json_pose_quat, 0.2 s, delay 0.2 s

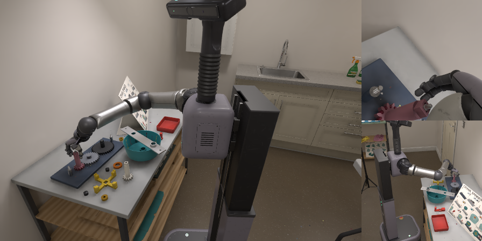R 613 -104 96, 0 0 -100, 94 -34 0, 42, tips 13 12 104, 20 67 105, 5 67 105, -8 34 56. Base. Camera 136 623 688, 0 -88 -47, -100 -1 3
{"arm": {"position": [0.613, -0.104, 0.096], "rotation": [0.002, 0.817, 0.576, -0.001], "gripper": 0.042, "thumb": [0.013, 0.012, 0.104], "index": [0.020, 0.067, 0.105], "middle": [0.005, 0.067, 0.105], "ring": [-0.008, 0.034, 0.056]}, "base": [0.000, 0.000, 0.000]}

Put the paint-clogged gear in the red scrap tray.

{"arm": {"position": [0.613, -0.104, 0.074], "rotation": [-0.002, 0.817, 0.576, 0.000]}}
